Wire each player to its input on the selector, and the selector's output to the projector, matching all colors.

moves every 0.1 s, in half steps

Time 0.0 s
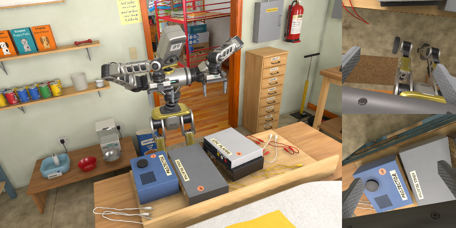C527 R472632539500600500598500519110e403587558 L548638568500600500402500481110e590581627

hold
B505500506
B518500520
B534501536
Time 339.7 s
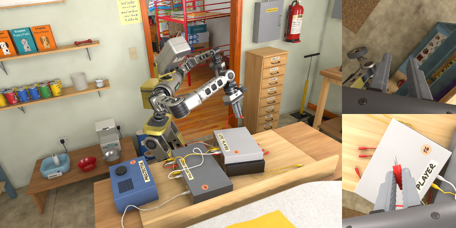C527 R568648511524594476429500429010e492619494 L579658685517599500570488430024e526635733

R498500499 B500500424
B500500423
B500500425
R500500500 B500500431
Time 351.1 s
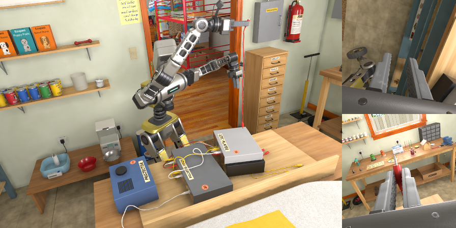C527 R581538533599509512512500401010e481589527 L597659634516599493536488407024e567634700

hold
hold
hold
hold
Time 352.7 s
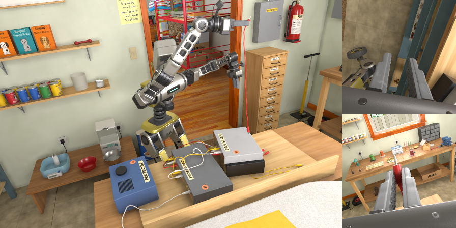C527 R581538533599509512512500401010e481589527 L597659634515599493536488407024e567634700

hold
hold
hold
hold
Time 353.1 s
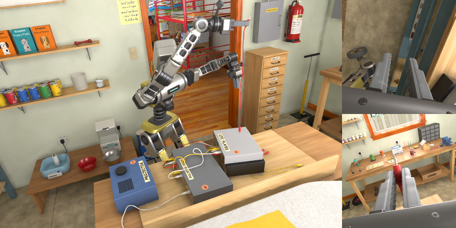C527 R581538533599509512512500401010e481589527 L597659634515599493536488407024e567634700

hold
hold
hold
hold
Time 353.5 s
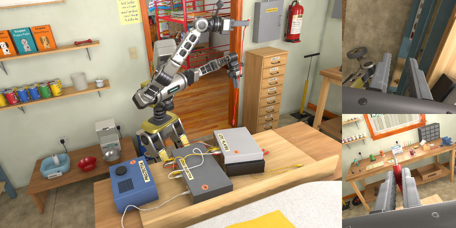C527 R581538533599509512512500401010e481589527 L597659634515599493536488407024e567634700

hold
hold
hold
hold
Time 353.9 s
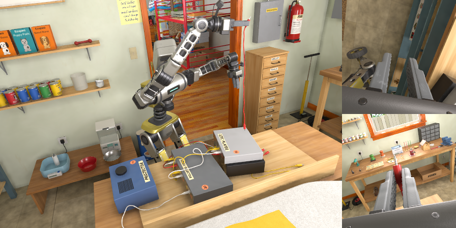C527 R581538533599509512512500401010e481589527 L597659634515599493536488407024e567634700

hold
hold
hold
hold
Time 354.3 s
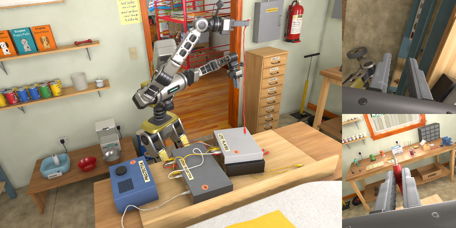C527 R581538533599509512512500401010e481589527 L597659634515599493536488407024e567634700

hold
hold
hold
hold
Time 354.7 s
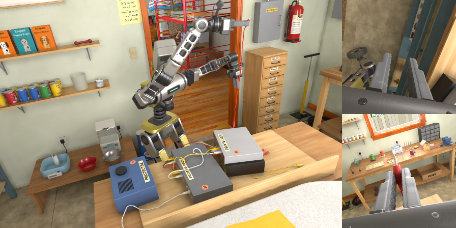C527 R581538533599509512512500401010e481589527 L597659634515599493536488407024e567634700

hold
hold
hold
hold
